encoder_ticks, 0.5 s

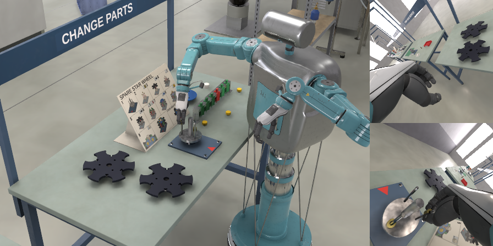R joints 73 70 -81 117 78 -46 -1, 437 -241 130, 0 0 -100, 67 74 0, 11, tips 15 32 125, 21 57 125, 5 60 125. L joints 98 76 -63 133 81 -91 55, 395 301 345, 0 0 -100, -100 0 0, 27, tips 15 -25 124, 22 -67 125, 4 -68 125. Torso joints 370. Base. Camera 1389 1430 1348, -42 -73 -54, -87 49 1
2877,2843,1122,3383,2940,1529,2041,11,15,32,125,21,57,125,5,60,125,3164,2913,1335,3560,2966,1007,2672,27,15,-25,124,22,-67,125,4,-68,125,370,0,0,2048

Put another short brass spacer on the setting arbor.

2799,2812,1092,3331,2871,1611,2036,0,16,45,121,20,49,122,4,57,124,3164,2914,1335,3560,2966,1008,2672,27,15,-25,124,21,-67,125,4,-67,125,370,0,0,2048
